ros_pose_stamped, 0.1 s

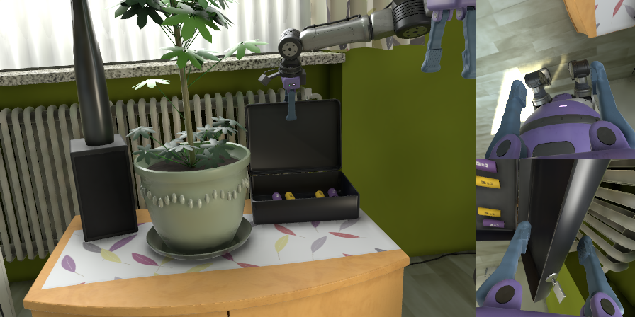R 477 -738 270, -4 -37 -93, -10 -92 37, 76. L 371 -62 433, 0 0 -100, 0 -100 0, 100. Camera 777 602 505, -9 -96 -27, -99 11 -6
right_pose: {position: {x: 0.4766, y: -0.7381, z: 0.2703}, orientation: {x: 0.980, y: -0.054, z: -0.012, w: 0.190}}
right_gripper: {position: 0.0757}
left_pose: {position: {x: 0.3715, y: -0.0617, z: 0.4327}, orientation: {x: -1.000, y: -0.001, z: 0.000, w: 0.000}}
left_gripper: {position: 0.1000}

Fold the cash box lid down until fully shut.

right_pose: {position: {x: 0.4771, y: -0.7319, z: 0.2708}, orientation: {x: 0.980, y: -0.053, z: -0.011, w: 0.194}}
left_pose: {position: {x: 0.3715, y: -0.0619, z: 0.4331}, orientation: {x: -1.000, y: 0.000, z: 0.000, w: 0.000}}
